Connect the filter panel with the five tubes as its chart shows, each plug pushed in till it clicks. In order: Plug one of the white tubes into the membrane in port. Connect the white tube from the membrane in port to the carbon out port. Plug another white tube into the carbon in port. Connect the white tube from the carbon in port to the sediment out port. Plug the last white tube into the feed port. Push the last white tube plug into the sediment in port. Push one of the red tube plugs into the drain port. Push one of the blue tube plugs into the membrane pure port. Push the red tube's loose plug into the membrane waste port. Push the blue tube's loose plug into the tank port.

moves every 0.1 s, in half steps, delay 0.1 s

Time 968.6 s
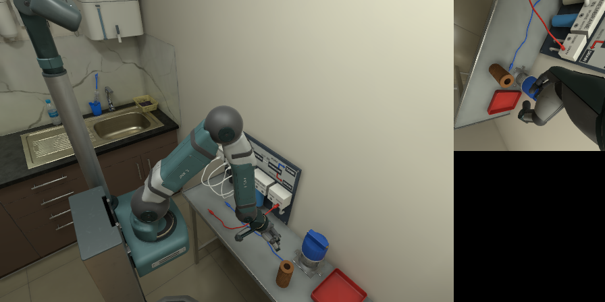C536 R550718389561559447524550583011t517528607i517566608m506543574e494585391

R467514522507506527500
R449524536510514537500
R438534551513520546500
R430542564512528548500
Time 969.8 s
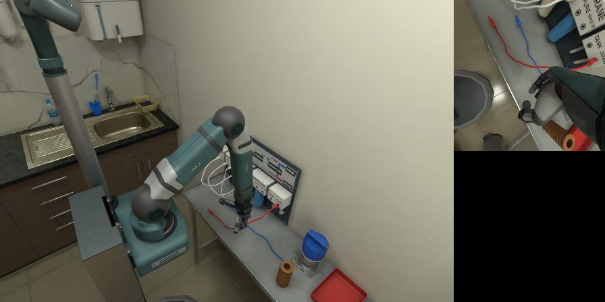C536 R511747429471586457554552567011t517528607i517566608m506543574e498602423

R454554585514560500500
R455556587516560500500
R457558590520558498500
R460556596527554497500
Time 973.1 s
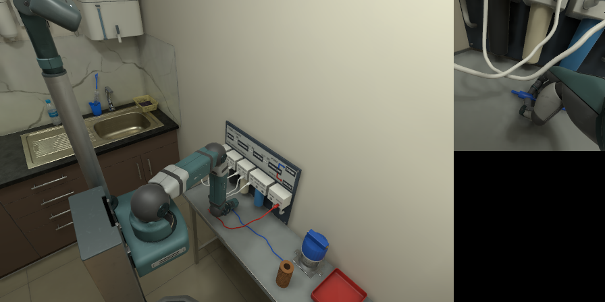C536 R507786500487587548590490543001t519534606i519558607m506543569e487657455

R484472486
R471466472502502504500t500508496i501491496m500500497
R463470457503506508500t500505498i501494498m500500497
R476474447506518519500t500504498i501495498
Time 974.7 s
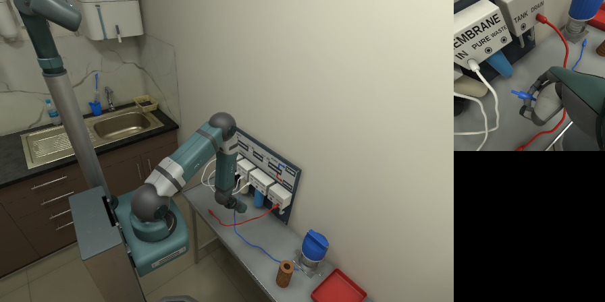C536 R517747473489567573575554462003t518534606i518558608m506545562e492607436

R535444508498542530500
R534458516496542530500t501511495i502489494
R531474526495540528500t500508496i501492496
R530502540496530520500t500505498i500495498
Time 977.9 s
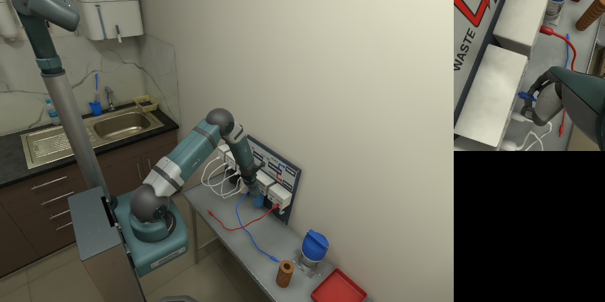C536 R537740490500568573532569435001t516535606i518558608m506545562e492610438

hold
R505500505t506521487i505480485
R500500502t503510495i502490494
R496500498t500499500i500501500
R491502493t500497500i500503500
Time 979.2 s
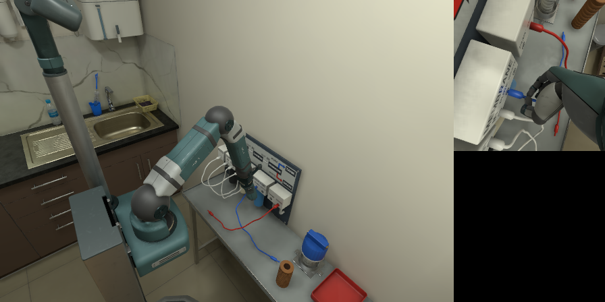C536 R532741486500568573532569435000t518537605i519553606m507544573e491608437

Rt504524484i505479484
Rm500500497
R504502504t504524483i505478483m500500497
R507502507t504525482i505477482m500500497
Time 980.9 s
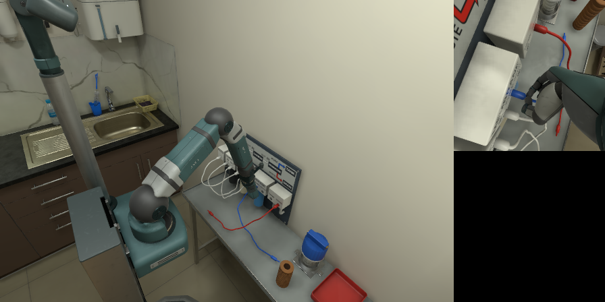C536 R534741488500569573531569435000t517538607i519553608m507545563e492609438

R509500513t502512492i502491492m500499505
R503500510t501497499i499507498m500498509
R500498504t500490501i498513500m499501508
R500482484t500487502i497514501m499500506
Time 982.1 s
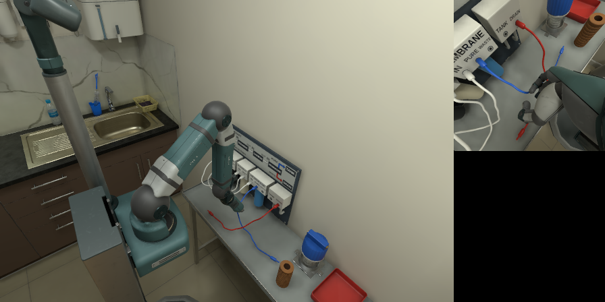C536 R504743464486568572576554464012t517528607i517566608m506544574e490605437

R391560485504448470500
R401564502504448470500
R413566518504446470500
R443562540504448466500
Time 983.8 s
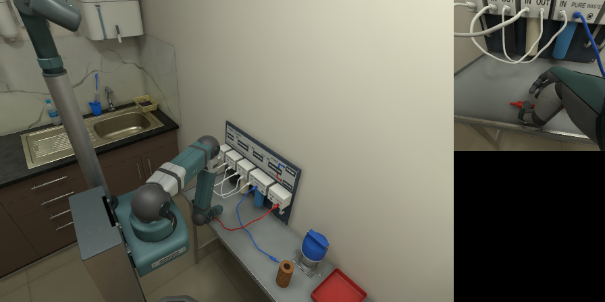C536 R483779484477581554592500540012t517528607i517566608m506544574e480654459

R505534507
R515524512
R526512519500502500500t501505500i501495500
R530506520500504500500
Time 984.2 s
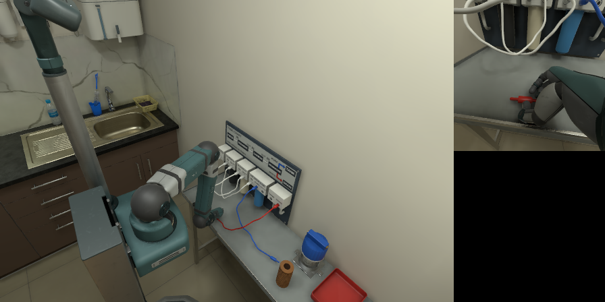C536 R485785486477581554592500539012t517528607i517566608m506544574e480658459

R526504517t500504500i500495500
R515504510i500495500
R505502505t499497500i500495500
R502502500500500500500i501495500
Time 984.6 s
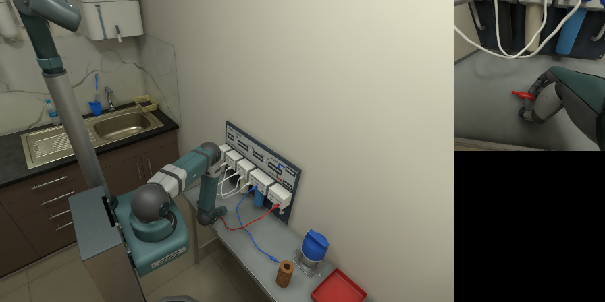C536 R489786489478581554593500538005t518532607i518560608m506544574e482658458

Rt499499500i500499500
Rt500505498i501497498m500500499
Rt500510497i501493496m500500497
Rt501512495i502490494
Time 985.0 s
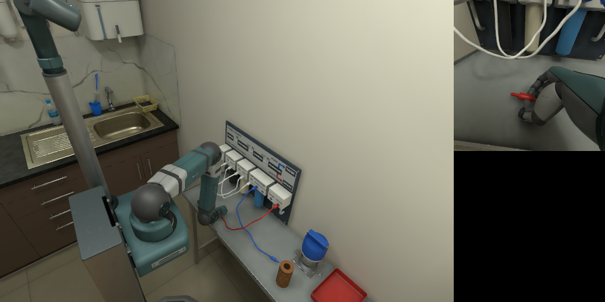C536 R490786489478581554593500538004t518532606i519557608m506544573e482658458

Rt501511495m500500497
Ri502490495m500500497
R500492502t500510496i501491496m500500497
R500474500t500508496i501492496m500500497
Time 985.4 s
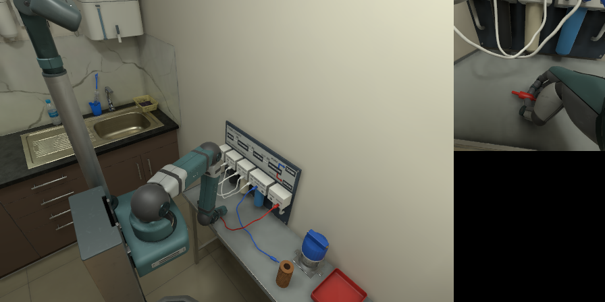C536 R489786489478581554593500538002t518533606i519557608m506544570e482657458

R498456496502504504500t500505497i501494497m500500497
R499444488503512512500t500504498i501495498m500500497
R499448476505522523500m500500497
R498466466508532531500t500505497i501494497m500500497
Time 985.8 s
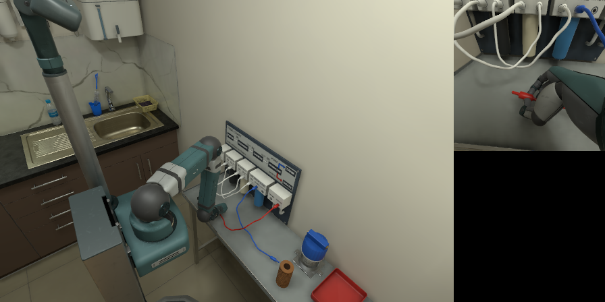C536 R489776488476579557595506532002t518533607i518557608m506544566e483647458

R501474460508536535500t500506497i501493496m500501498
R507466455506538535500t500505497m500501498
R514450449502540532500t500504498i501495497
R525430445496540532500t500505497i501494497
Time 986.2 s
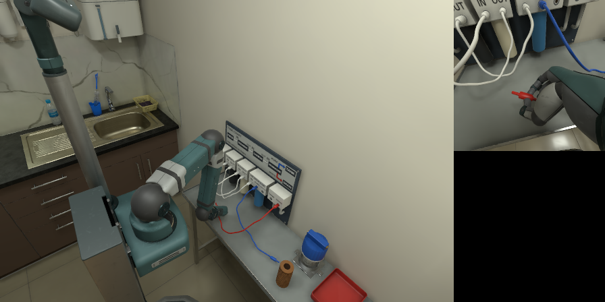C536 R490768479475569568595529505002t518533607i518557608m506545563e486637454

R535418444493540529500t500506497i501493496
R544416449493540527500t500507497i501492496
R555420460495542528500t501508496i502491495
R568430472495544526500t501509495i502490494
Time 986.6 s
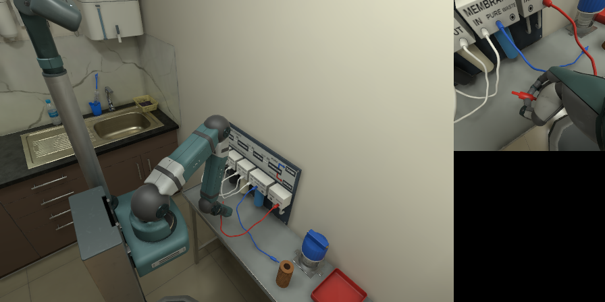C536 R498750467482567572583549475002t518533607i518557608m506545563e490612442

R578444485497546526500t501510495i502489494
R589454498499548524500
R598462508501546522500
R603472514501546522500
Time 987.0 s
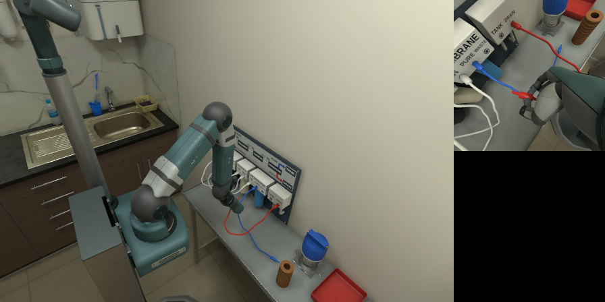C536 R516738466496566575559563449002t518534606i518557608m506545563e490599431

R596490525500540520500
R576514539501524512500
R553530543499510506500
R536526536
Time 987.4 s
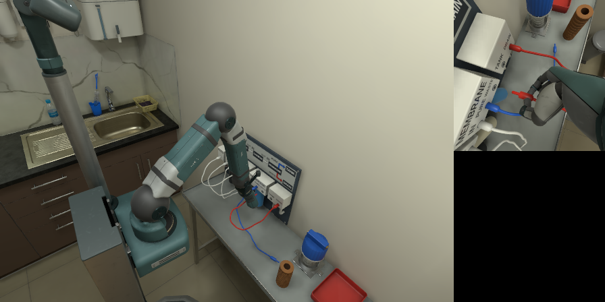C536 R535738473506565575536569437002t518534606i518557608m506545563e494604431

R521514525
R509506509t501509495i502491495
Rt500506497i501494497
Rt500504498i501495498
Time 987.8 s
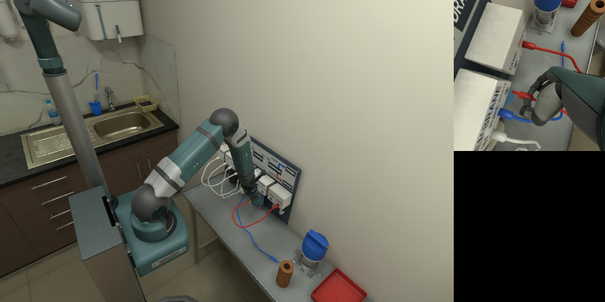C536 R539741477506566575536569437002t518534606i519557608m506545563e495607433

hold
hold
R503498506i501494497
R507498513500498500500
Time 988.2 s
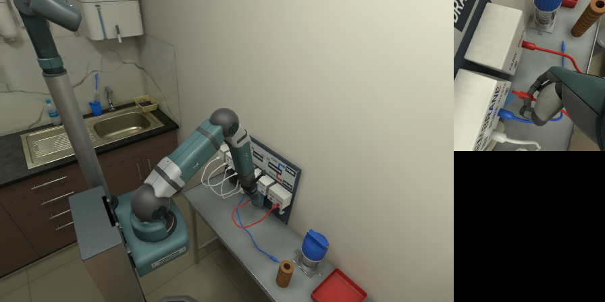C536 R539741477506565575536569437003t518533607i519557608m506545563e495607433

R509500511
R513500510500500500500
R515498508
R511500507
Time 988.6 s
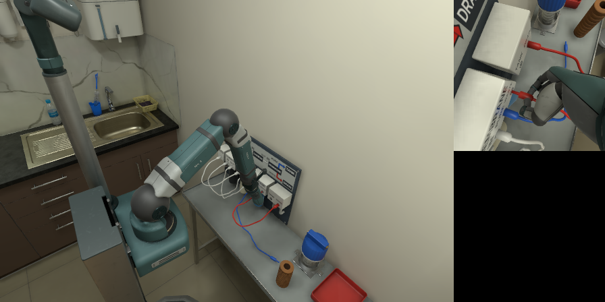C536 R541741480506566575536569437003t518533607i518557608m506545563e496608433

R507500505i501494496
Rt501506497i502493496
R505498505t501507497i502492496
Rt502508496i502491495
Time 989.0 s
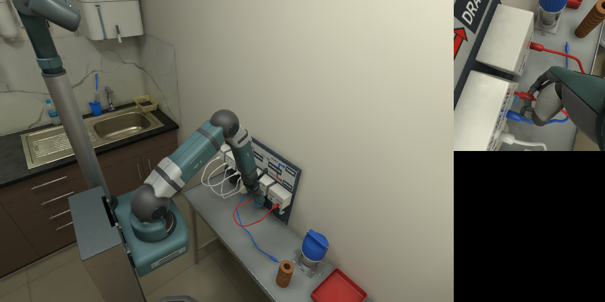C536 R542741480506566575536569437002t517534606i519557608m506545563e496609433

Rt502509496i502490495
hold
Ri501489494
R505500505t503516491i501483489m500500501
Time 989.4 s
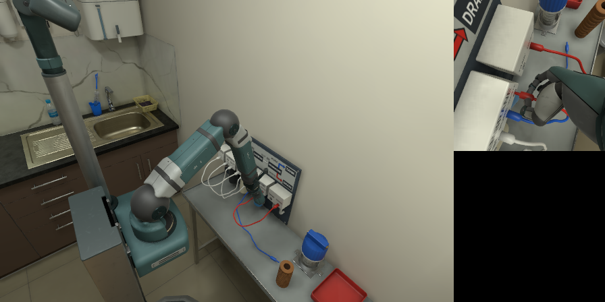C536 R542741480506566575536569437002t517534606i522557608m506545563e496609433

R507500507t504522487i502478484
R507500509t505522486
R509498509t506523486i505478484
R511498509m500500499
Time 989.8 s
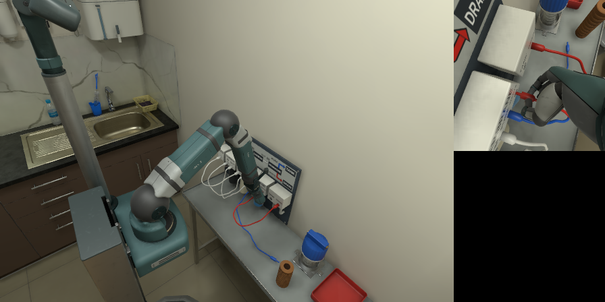C536 R542741481506566575536569437001t516534606i519557608m506545563e496609433

R513498512
R509498509
R509496509
hold
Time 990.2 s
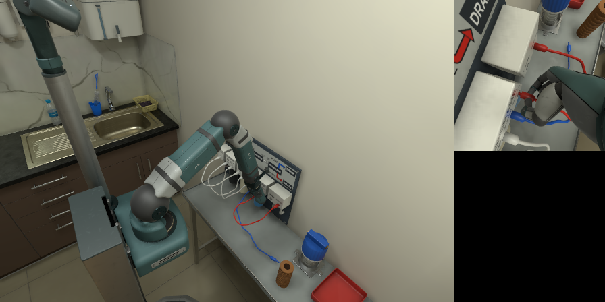C536 R543741482505566575536569437001t516535606i518557608m506545562e496610434

hold
R505496507t504518490i504482488
R502498502t502507496i502492496
R496498498t500499500i500501500
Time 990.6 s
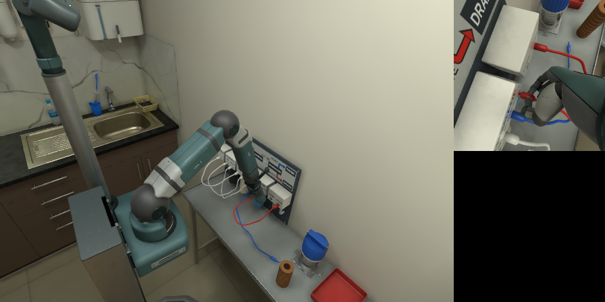C536 R543741482506566575536569437001t516534606i518557608m506545562e496609433

R491498493t500497500i500503500
R482500484t499495500i499504500
R475502477t501505498i500495497m500499511
R482502482t502514494i502487493m500499509
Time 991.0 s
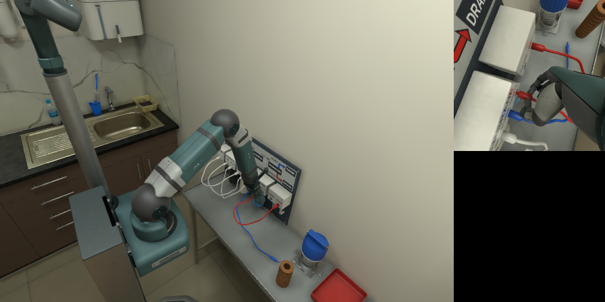C536 R541741479506565575536569437007t516531606i518560608m506545563e496607433

R489502491t504522490i504481489m500500504
Rt501500502i500499502m500500504
Rt501503499i501496499m500500503
R498500498t502513492i503487492m500500501
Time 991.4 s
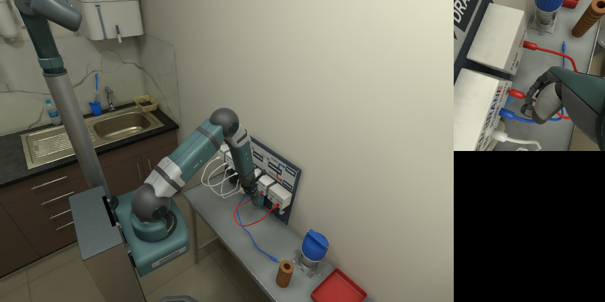C536 R539741478506565575536569437000t517538606i519553607m506543571e495607433

Rt504522484i505479484m500500497
R500502500t504523483i505478483
R502500500t504524483m500500497
R504500502i506478482m500500497
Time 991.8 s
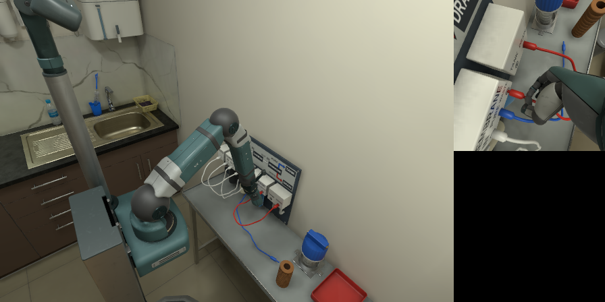C536 R539741477506566575536569437000t518538606i519552607m506543570e495607432

R507500507t504525481i506477481m500500497
R511500511t504526481m500500497
R512500514i506477480m500500497
R514500514m500500497
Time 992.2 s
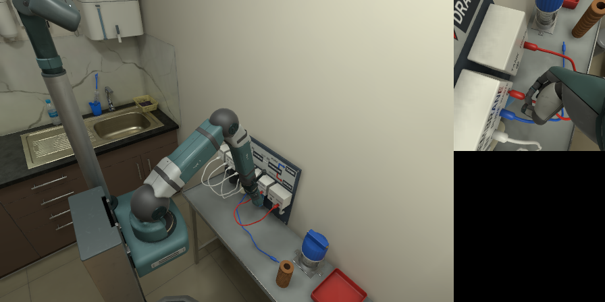C536 R540741478505566575536569437000t517538607i519552608m507544566e496608433

R518498518t504526480i506476479
R520498520m500501498
R521498523
R527498525
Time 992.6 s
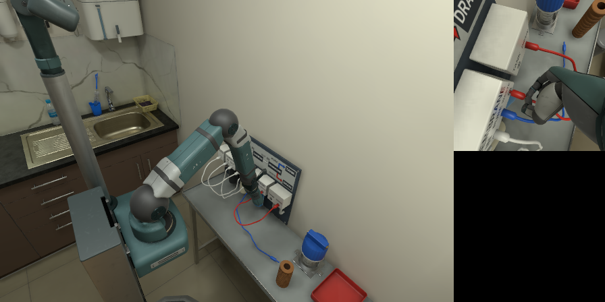C536 R540741478505566575536569437000t517538607i519552608m507544563e496608433

R529498526
R529498528
hold
hold
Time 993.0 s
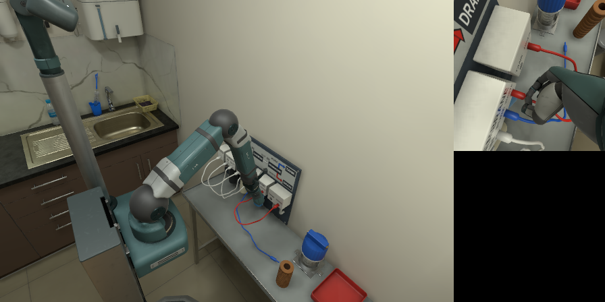C536 R541741479505566575536569437000t517538607i519552608m507545563e496608433

hold
R516500518i506476480
R511500513t503519487i504484487m500500502
R505502509t501504497i500500496m500499504
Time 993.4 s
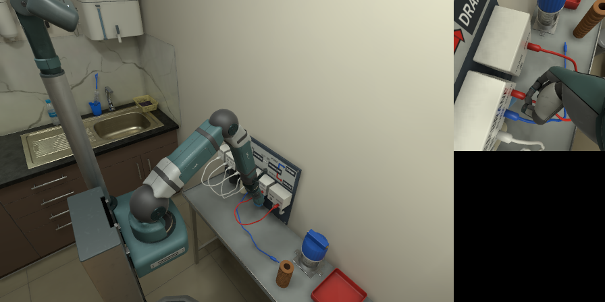C536 R541741479506566575536569437000t517538607i519552608m507545563e496608433

R500498504t500492500i498512499m500499509
R497484488500502500500t500488502i498514500m500499506
R498470464t500487503i498513502
R497460437499494490500t500494500i499505501m500500502
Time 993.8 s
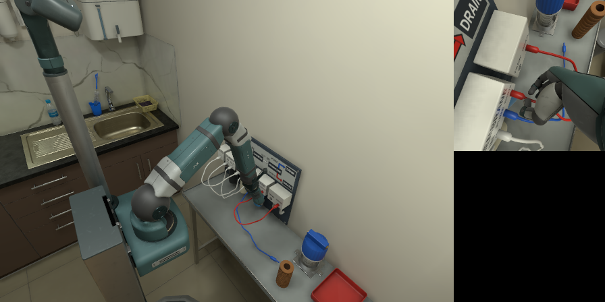C536 R541737476507566575536569437010t517529608i517565608m507543570e495604430

R501460424498480480500m500500504
R508472428493468471500t500501499
R513486439490460465500
R513496445486456462500
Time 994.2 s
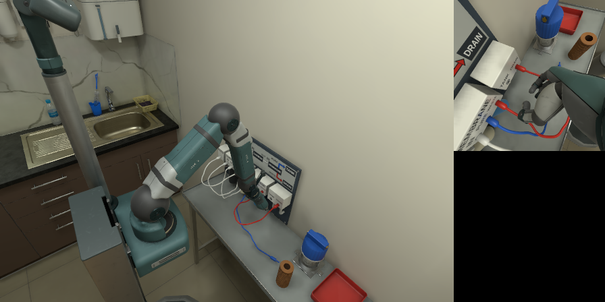C536 R542731460504567574562556445012t517528607i517566608m507543574e496597421

R512502449485458460500
R514506449483462458500
R514512451481464457500
R513518455477466455500
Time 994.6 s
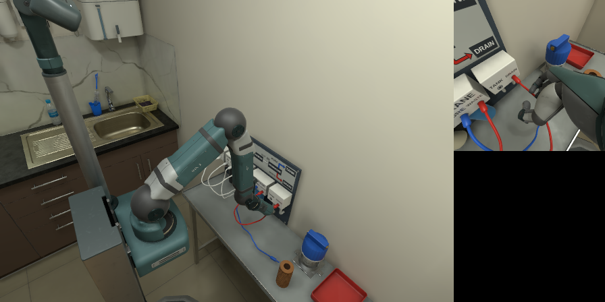C536 R545732449505576565589526463012t517528607i517566608m507543574e501601416

R513522457477468455500
R511526457475472455500
R513528459473476453500
R513530461471476452500
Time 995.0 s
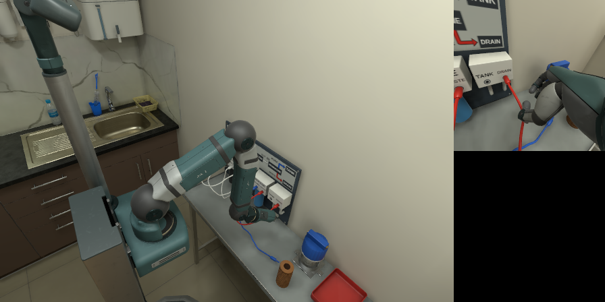C536 R548738439520583552598487483012t517528607i517566608m507543574e510612414

R512534463467478454500
R512536465463480457500
R512538465460482461500
R510540469456482467500
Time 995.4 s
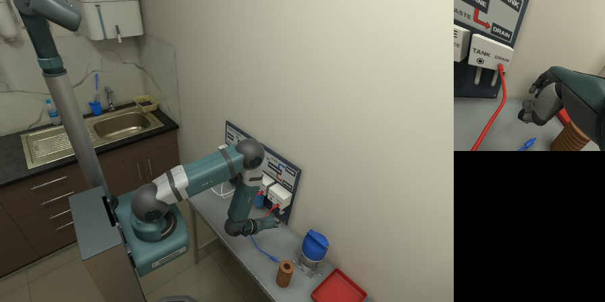C536 R551746431541585534589454507012t517528607i517566608m507543574e517628412

R509540471451482472500
R509540473448482478500
R509542475445480485500
R509542479444480493500
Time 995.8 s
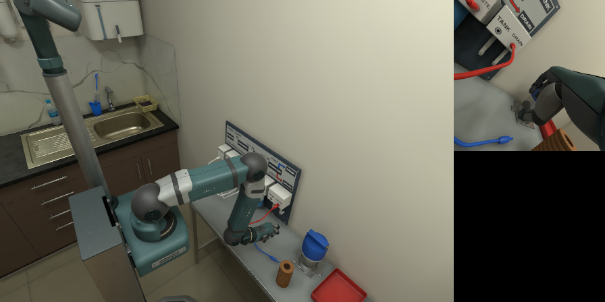C536 R554755424553585507577449539012t517528607i517566608m507543574e520637410

R508540483446478498500
R508540485445476502500
R506544483445474504500
R506548485449474506500
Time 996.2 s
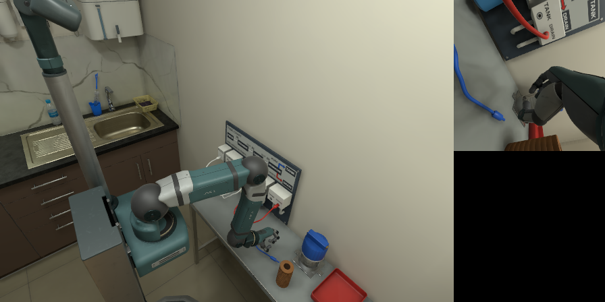C536 R556765419554582481567471569012t517528607i517566608m507543574e520640410

R506550487455476507500
R503548488467480504500
R501542492477486503500
R500524498
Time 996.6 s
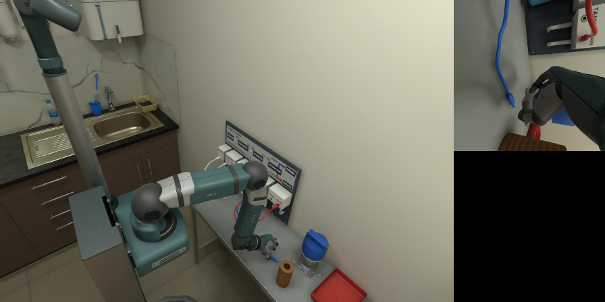C536 R557775416556577468556494583012t517528607i517566608m507543574e521646410

hold
R500500500500500500500
hold
R500504500
R502518498
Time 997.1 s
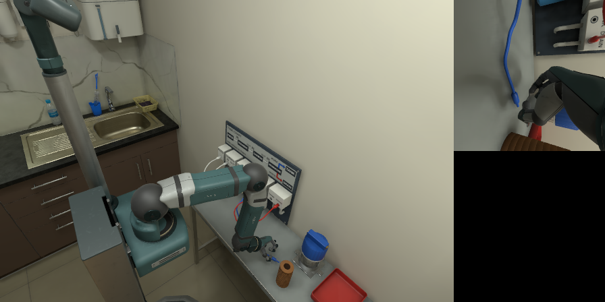C536 R557776416556576467555495583012t517528607i517566608m507543574e521647410

R504536496500502500500t501504500i501495500
R504542496
R502540498i501495500
R500524498t500503500i500495500
